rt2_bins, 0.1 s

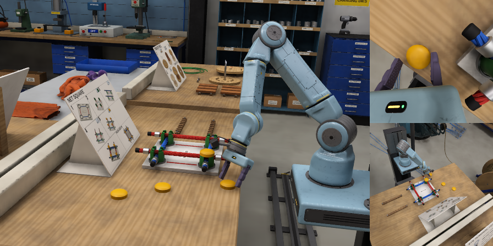R 435 165 25, 34 39 -86, 74 -67 0, 64. Camera 388 1427 616, 14 -94 -31, -99 -16 4

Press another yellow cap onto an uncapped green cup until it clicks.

0 128 129 126 128 128 128 29
